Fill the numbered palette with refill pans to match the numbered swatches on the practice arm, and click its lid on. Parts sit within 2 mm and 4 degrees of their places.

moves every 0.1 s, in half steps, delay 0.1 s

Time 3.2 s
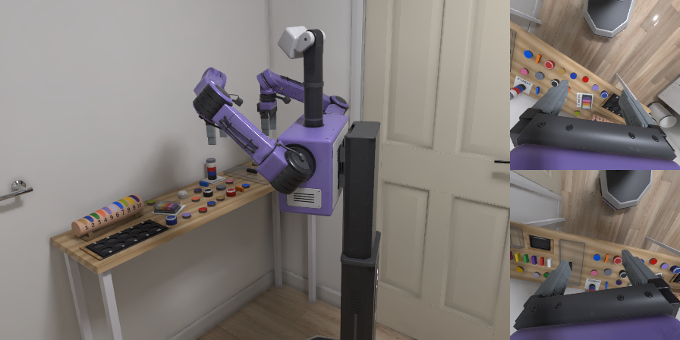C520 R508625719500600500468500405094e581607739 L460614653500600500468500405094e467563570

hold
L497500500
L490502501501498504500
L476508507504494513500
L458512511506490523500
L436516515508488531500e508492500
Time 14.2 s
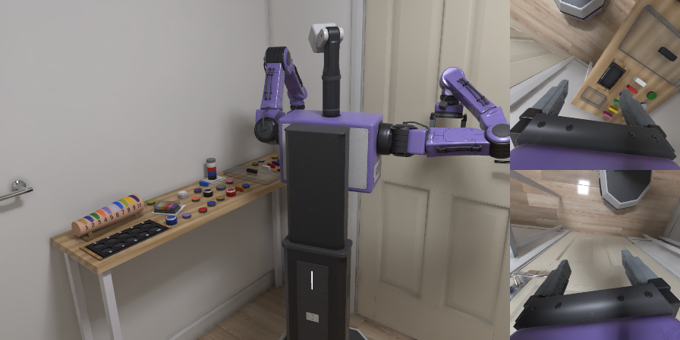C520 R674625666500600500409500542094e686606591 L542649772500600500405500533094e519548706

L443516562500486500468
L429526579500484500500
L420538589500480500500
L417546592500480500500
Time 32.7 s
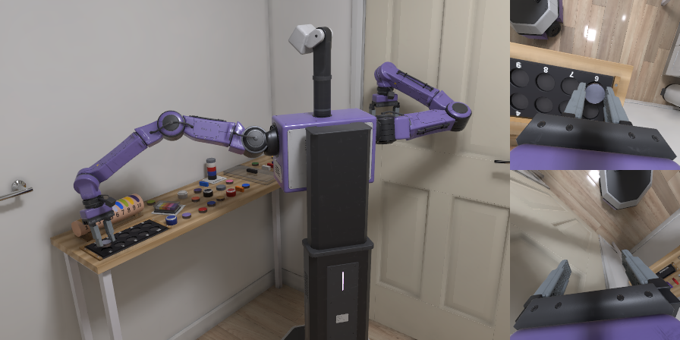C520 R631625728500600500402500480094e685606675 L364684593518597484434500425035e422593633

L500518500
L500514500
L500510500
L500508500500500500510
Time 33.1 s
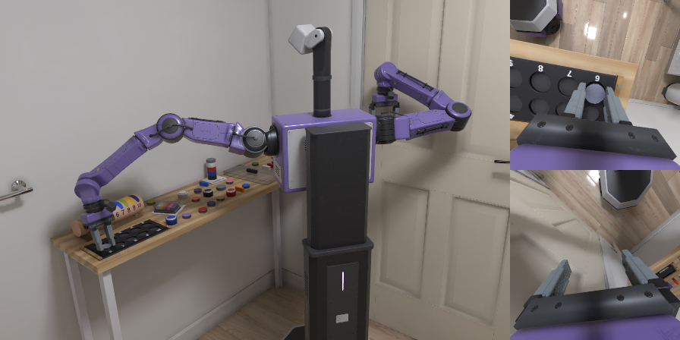C520 R631625728500600500402500480094e685606675 L364688594518597485434500425035e422595632

L500504500500500500509
hold
hold
hold
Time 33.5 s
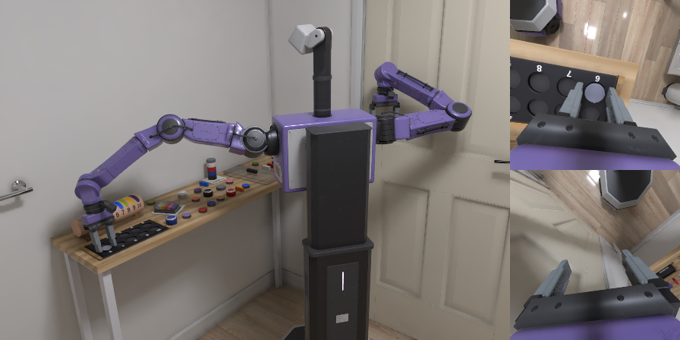C520 R631625728500600500402500480094e685606675 L364688594517597485434500425044e422596632

hold
L500484500
L505466503
L518444519501500502500
L536436540503500503504
L559444568504500505500
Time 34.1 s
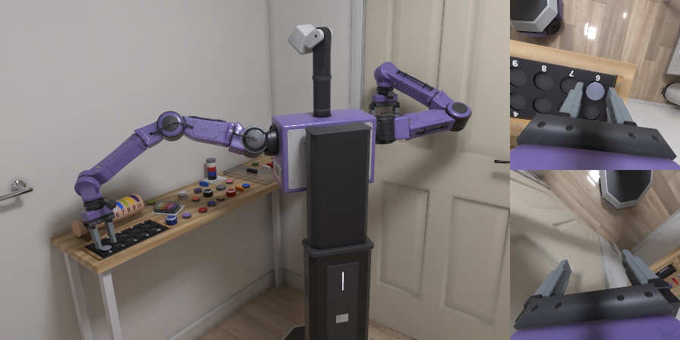C520 R631625728500600500402500480094e685606675 L364684594517597485434500425044e423592634

L577462590504500505500
L587478602504500505500
L592486605504500505500
L594490607505500503500e564430571
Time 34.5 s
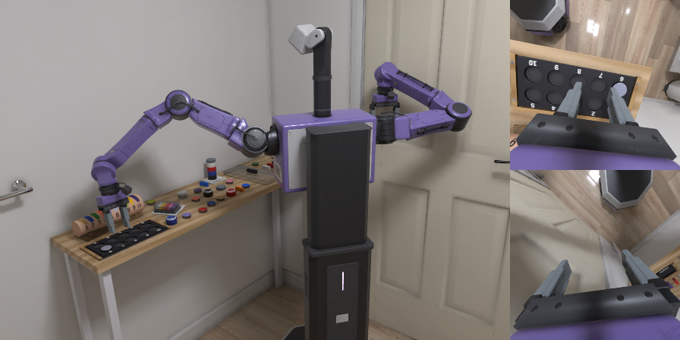C520 R631625728500600500402500480094e685606675 L375677608514598487434499425048e430575645

L595492608505500503500
L595494608505500503500
L593496610505500503500
L592498608505500503500
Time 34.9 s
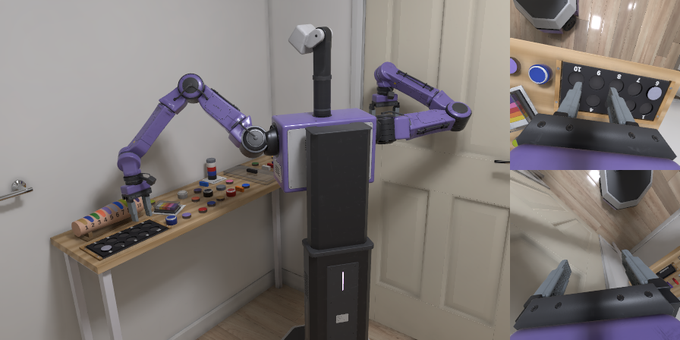C520 R631625728500600500402500480094e685606675 L391675626511599489434499425048e442564657

L592500608505500503500
L594500607505500503500
L594502607505500503500
L594502607505500503500
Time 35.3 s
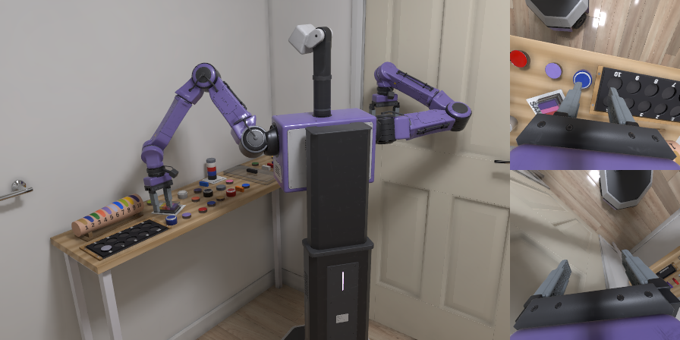C520 R631625728500600500402500480094e685606675 L406675644508599492434499425048e454557664

L592504608505500503500e580480537
L592504608505500503500
L592506608505500503500
L594506610505500503500
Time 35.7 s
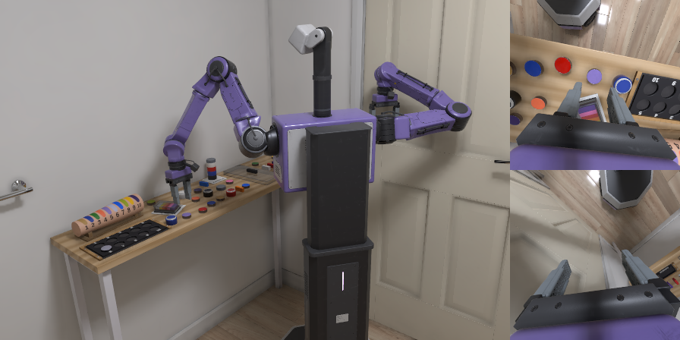C520 R631625728500600500402500480094e685606675 L424675664505600494434499425048e472552672

L594508610505500503500
L592510608507500505500
L591514606
L586518600505500503500e564510524
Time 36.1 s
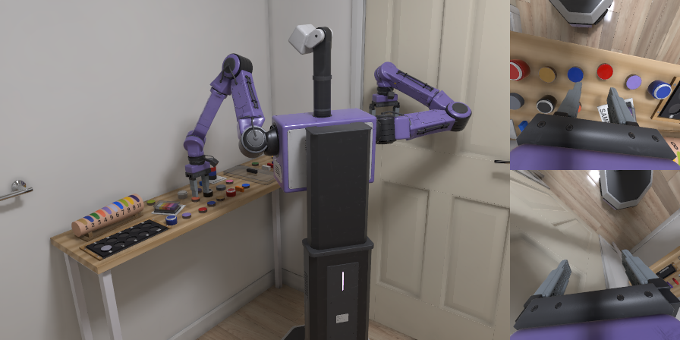C520 R631625728500600500402500480094e685606675 L439677682502600497434499425048e485552676

L577522590505500503500e554514525
L557524569e536514522
L538522546506500501500e514512517
L519514526e502506509
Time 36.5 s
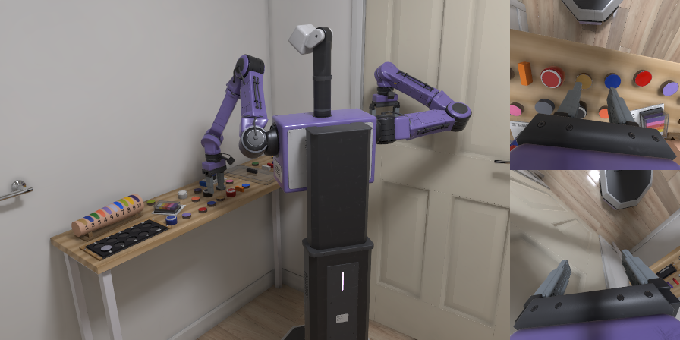C520 R631625728500600500402500480094e685607675 L450680695499600498434498425048e492554680

L507508512e497502503
Le497500500
hold
hold
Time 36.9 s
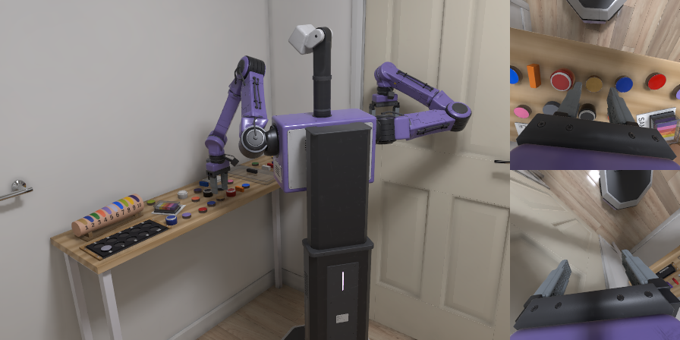C520 R631625728500600500402500480094e685607675 L453682698499600500434500425048e493555681

hold
hold
L498520501
L500538503
L500550503
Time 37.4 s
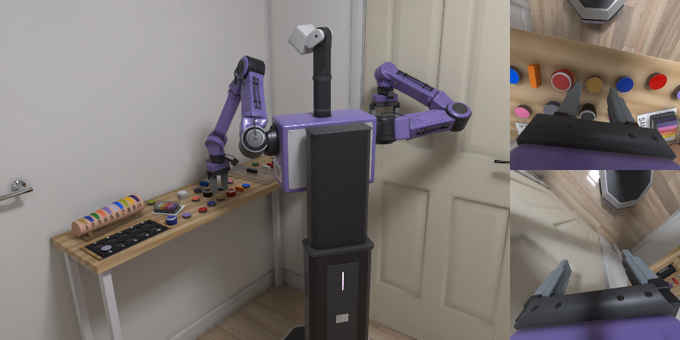C520 R631625728500600500402500480094e685607675 L453683698500600500434500425048e490556683

L500544503
L498528501
hold
hold
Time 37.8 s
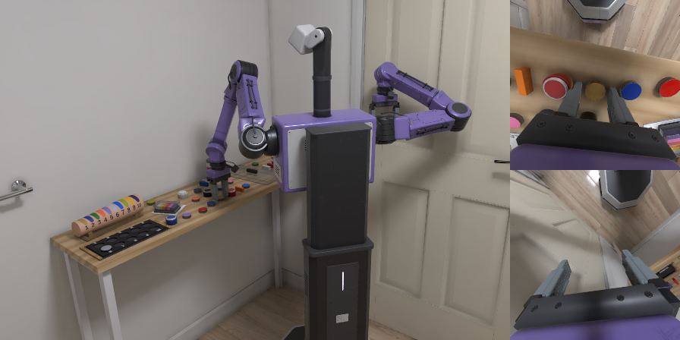C520 R631625728500600500402500480094e685607675 L452690699500600500434500425048e485559685

L502500499500500500482
hold
hold
hold
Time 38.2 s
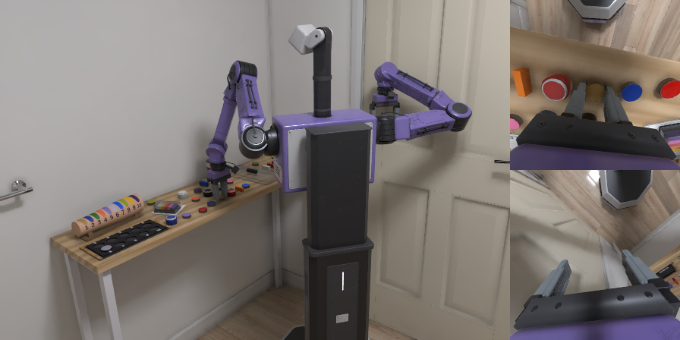C520 R631625728500600500402500480094e685607675 L453690699500600500434500425035e485559685

hold
L500500500500500500494
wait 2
L500482500
L497460500
L486432493499498498500
L472418482499496498500
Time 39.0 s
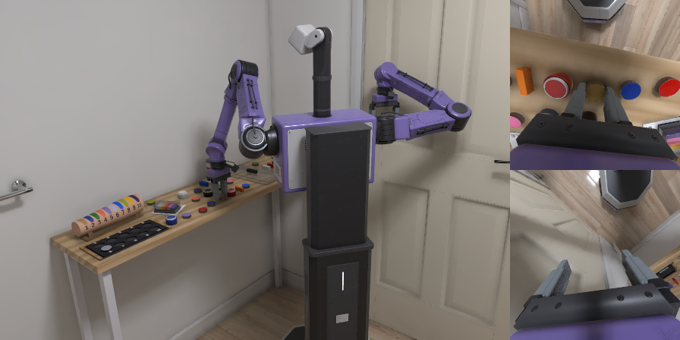C520 R631625728500600500402500480094e685607675 L453688699500600500434500425035e487557684

L448426453499494498500
L426446426500494500500
L409466406500494500500e450480468
L401478400500494500500e439488473
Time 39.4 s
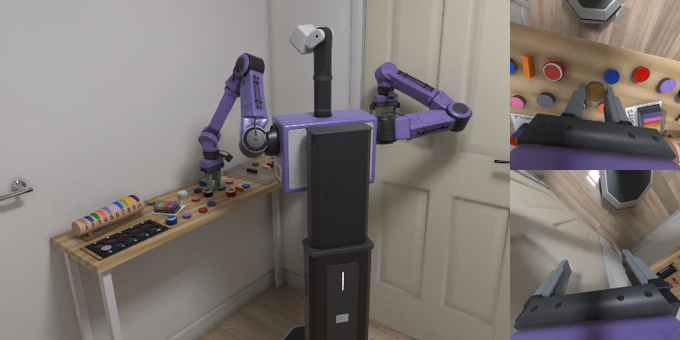C520 R631625728500600500402500480094e685607675 L446675693500600500436500423035e490551677

L399484397498492501500
L397486398498492501500
L397486398497492503500
L394488398498494501500
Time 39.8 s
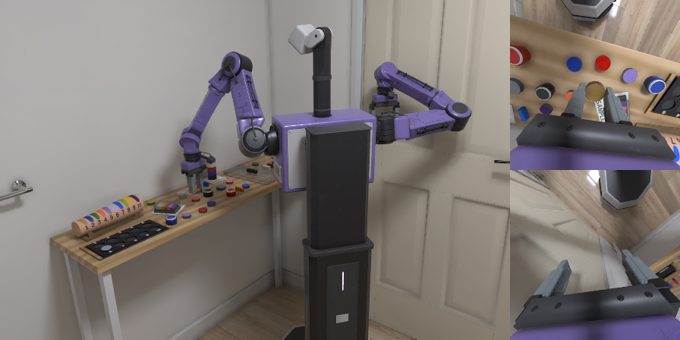C520 R631625728500600500402500480094e685606675 L429672676501600501439501421035e479550671

L393490396498494501500
L393490396498494501500
L394492398498492501500e424522467
L394492398498492501500e424526467
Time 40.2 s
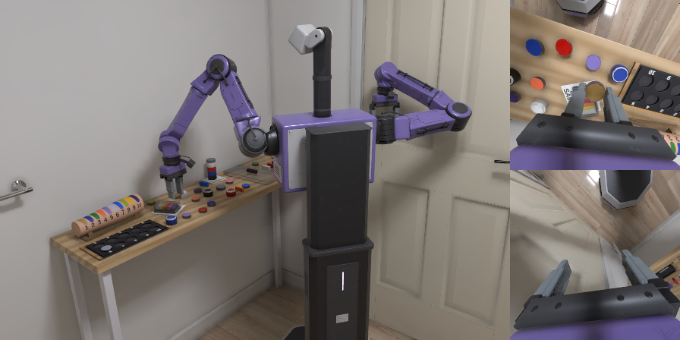C520 R631625728500600500402500480094e685606675 L411670659501600501442501419035e465551665

L394494398498492501500
L394496398498494501500
L394498398498494501500
L393498396500494503500
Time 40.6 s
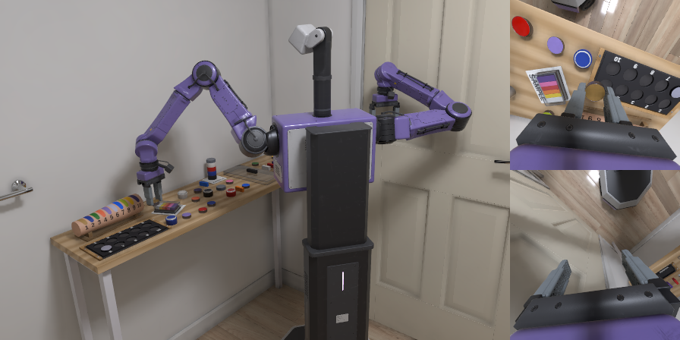C520 R631625728500600500402500480094e685606675 L392668640501600501446501416035e449557656

L394500398500492503500e426556458
L394502398498492501500e428568463
L393504399497492503500e429576458
L393506399497494503500e431584451
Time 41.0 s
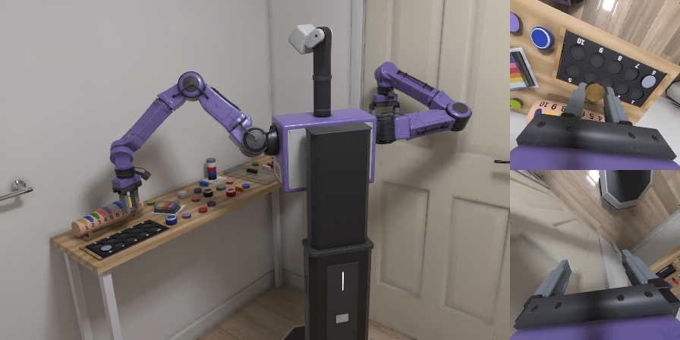C520 R631625728500600500402500480094e685606675 L377668624501600501449501414035e439564650

L394514401500494503500e431596443
L402528404500494503500
L428558429500494503500
L456580459500494503500
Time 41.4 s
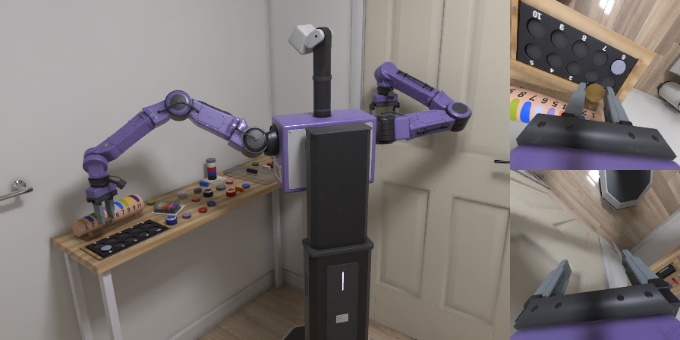C520 R631625728500600500402500480094e685607675 L359670608501600500453501412035e428580640

L479580484
L492560496500496503500
L497534500
hold
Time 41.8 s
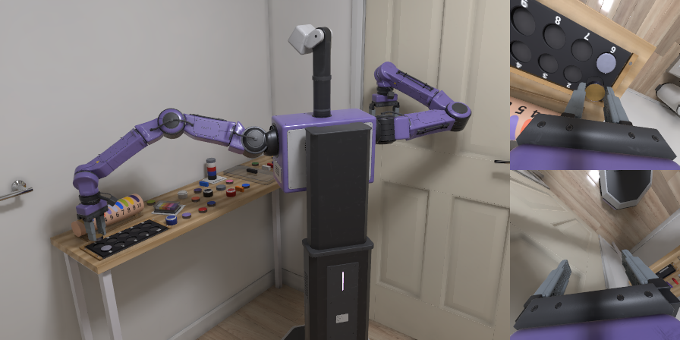C520 R631625728500600500402500480094e685607675 L354683602500600500455500411035e423592634

hold
hold
hold
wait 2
L501510502
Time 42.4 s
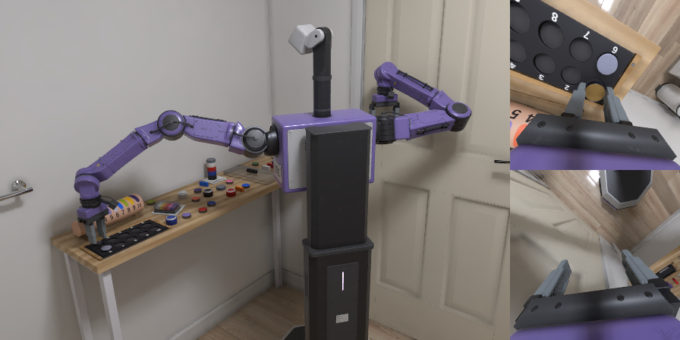C520 R631625728500600500402500480094e685607675 L354685602500600500455500410035e423593633

L501518502
L501524502
L500522500
L500518500
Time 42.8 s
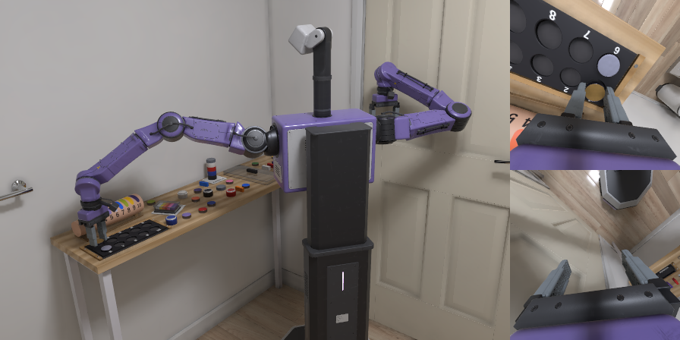C520 R631625728500600500402500480094e685607675 L354687602500600500455500410035e422594633

L500512500500500500510
L500506500500500500509
hold
hold
hold
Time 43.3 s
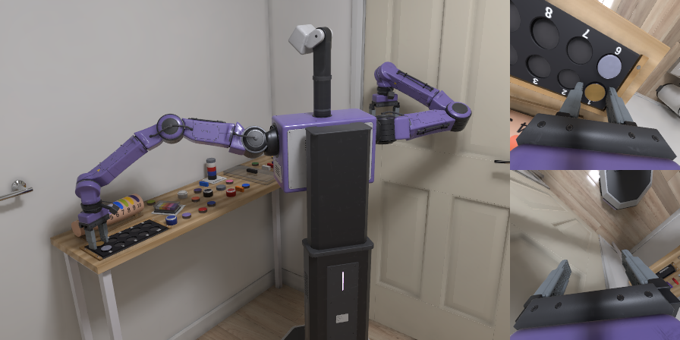C520 R631625728500600500402500480094e685607675 L354689602500600500455500410044e422596632

hold
L500484500
L500464500
L501432502
L508412506500500500504
L531412528
